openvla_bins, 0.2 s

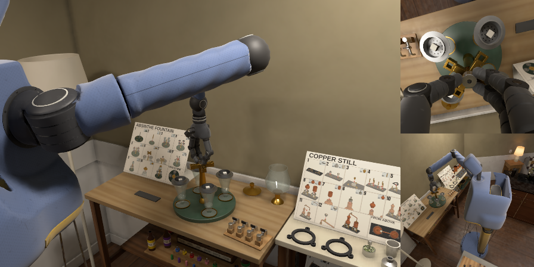R 7 115 1538, 6 94 35, -64 -23 73, 17, tips 0 -20 176, 15 19 178, -15 21 178. Base. Camera 891, -6 -93 -35

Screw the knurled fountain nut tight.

127 128 128 130 159 140 1 128 129 128 128 127 128 128 126 128 128 128 128
